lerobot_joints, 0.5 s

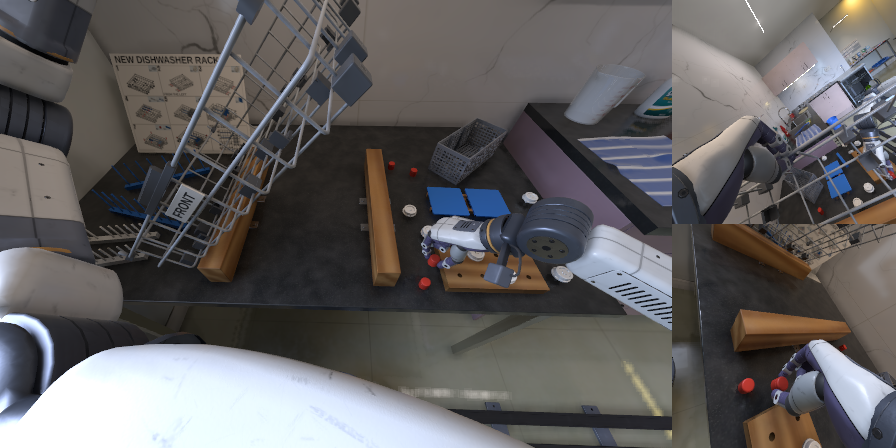R joints 62 57 -69 128 71 -60 8, 433 -117 58, 0 0 -100, 50 86 0, 8, tips 15 31 124, 16 62 126, 7 45 63, -10 41 57, -22 41 51. L joints 101 55 -59 84 139 -69 -35, 527 189 478, 16 -59 -79, -20 77 -61, 0, tips 15 -43 123, 23 -48 125, 6 -45 122, -10 -43 56, -22 -42 51. Torso joints 568. Base. Camera 124 23 512, 59 17 -79, 28 -96 0
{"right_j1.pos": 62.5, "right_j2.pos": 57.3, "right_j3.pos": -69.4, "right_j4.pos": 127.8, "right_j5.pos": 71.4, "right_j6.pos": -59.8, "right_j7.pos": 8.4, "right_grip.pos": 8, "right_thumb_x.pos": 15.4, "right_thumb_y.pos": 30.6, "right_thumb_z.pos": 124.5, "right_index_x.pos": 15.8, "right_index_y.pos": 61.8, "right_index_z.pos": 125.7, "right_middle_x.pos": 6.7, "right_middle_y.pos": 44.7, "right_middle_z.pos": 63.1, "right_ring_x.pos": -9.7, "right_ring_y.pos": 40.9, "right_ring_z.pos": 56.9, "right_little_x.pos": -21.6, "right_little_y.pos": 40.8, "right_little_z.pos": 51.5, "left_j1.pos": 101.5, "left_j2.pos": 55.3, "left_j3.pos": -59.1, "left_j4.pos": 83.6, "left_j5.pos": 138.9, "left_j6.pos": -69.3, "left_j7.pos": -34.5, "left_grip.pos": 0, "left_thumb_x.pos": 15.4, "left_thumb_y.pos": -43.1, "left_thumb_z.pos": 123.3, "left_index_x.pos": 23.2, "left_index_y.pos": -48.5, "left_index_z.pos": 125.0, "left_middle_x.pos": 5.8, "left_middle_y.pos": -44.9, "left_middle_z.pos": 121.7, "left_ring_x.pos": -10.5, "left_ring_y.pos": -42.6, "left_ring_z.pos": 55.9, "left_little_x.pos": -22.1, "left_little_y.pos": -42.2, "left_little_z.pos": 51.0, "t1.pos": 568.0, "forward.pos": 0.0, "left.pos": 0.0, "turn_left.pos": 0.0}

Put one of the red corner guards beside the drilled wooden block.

{"right_j1.pos": 61.7, "right_j2.pos": 71.7, "right_j3.pos": -65.6, "right_j4.pos": 130.1, "right_j5.pos": 82.5, "right_j6.pos": -57.5, "right_j7.pos": -4.3, "right_grip.pos": 0, "right_thumb_x.pos": 16.2, "right_thumb_y.pos": 42.4, "right_thumb_z.pos": 121.4, "right_index_x.pos": 17.4, "right_index_y.pos": 50.2, "right_index_z.pos": 122.3, "right_middle_x.pos": 6.7, "right_middle_y.pos": 44.9, "right_middle_z.pos": 62.7, "right_ring_x.pos": -10.6, "right_ring_y.pos": 43.6, "right_ring_z.pos": 55.3, "right_little_x.pos": -21.3, "right_little_y.pos": 40.9, "right_little_z.pos": 51.1, "left_j1.pos": 102.0, "left_j2.pos": 55.0, "left_j3.pos": -59.2, "left_j4.pos": 83.4, "left_j5.pos": 138.7, "left_j6.pos": -69.6, "left_j7.pos": -34.1, "left_grip.pos": 0, "left_thumb_x.pos": 19.6, "left_thumb_y.pos": -77.4, "left_thumb_z.pos": 104.2, "left_index_x.pos": 17.9, "left_index_y.pos": -29.3, "left_index_z.pos": 114.9, "left_middle_x.pos": 4.0, "left_middle_y.pos": -34.3, "left_middle_z.pos": 113.9, "left_ring_x.pos": -10.3, "left_ring_y.pos": -42.3, "left_ring_z.pos": 56.1, "left_little_x.pos": -21.4, "left_little_y.pos": -41.3, "left_little_z.pos": 51.2, "t1.pos": 568.4, "forward.pos": 0.1, "left.pos": -0.1, "turn_left.pos": 0.0}
